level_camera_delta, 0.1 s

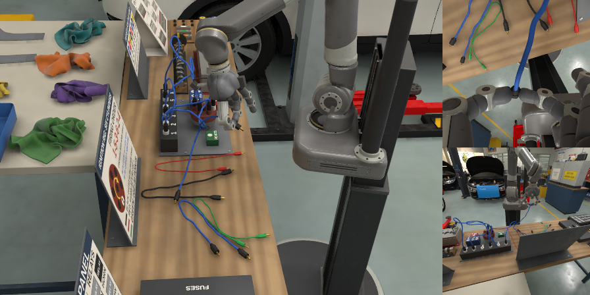R 69 895 1327, 27 96 -9, 32 1 95, 9, tips 0 -18 158, 30 95 176, 0 14 160, -30 94 176. Base. Camera 1171, 2 60 80, 100 -3 0

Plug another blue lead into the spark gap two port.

R496496517502481505491t500515492i500500500m500476485 B500500500
